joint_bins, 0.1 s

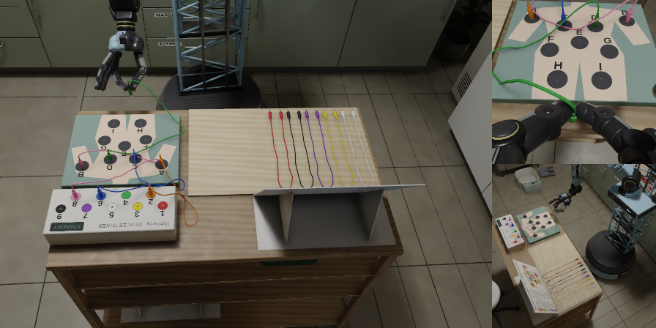R joints 57 52 6 132 -41 -45 83, 526 -364 913, 71 -8 -70, -14 -99 -2, 1, tips 0 -13 176, 30 95 176, 0 11 178, -30 95 176. Torso joints 653. Base. Camera 1691 -246 1970, -58 16 -80, 19 98 6

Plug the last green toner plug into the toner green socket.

127 120 132 127 127 136 135 0 128 128 128 128 128 128 128 128 128 128 128 128 128 128 128 128
